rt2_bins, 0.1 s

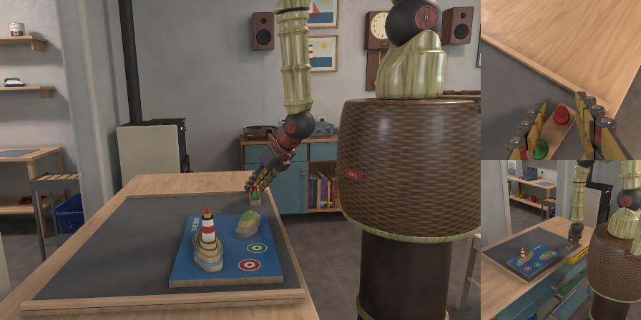R 352 -282 60, 19 -65 -74, -96 -27 0, 39. Base. Camera 789 678 368, -37 -91 -21, -92 38 -3

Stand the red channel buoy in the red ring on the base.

0 128 128 128 128 128 128 240 128 128 128
